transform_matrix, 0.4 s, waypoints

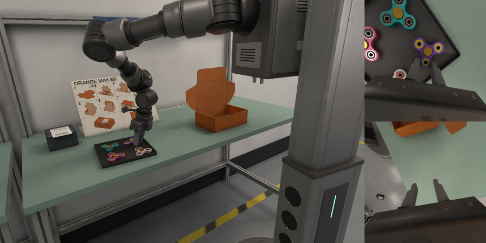R 529 -278 210, 0 0 -100, 98 18 0, 41. L 417 464 22, 22 21 -95, 70 -72 0, 28. Base. Camera -543 632 434, 88 -35 -32, -38 -92 -3
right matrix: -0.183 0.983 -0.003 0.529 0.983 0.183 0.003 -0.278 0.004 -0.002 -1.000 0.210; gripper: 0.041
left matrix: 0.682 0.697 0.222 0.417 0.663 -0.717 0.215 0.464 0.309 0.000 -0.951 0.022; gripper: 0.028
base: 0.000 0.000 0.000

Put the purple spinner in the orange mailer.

right matrix: -0.183 0.983 -0.002 0.529 0.983 0.183 0.003 -0.278 0.004 -0.002 -1.000 0.210
left matrix: 0.699 0.680 0.220 0.417 0.650 -0.733 0.201 0.446 0.298 0.003 -0.955 0.087; gripper: 0.000
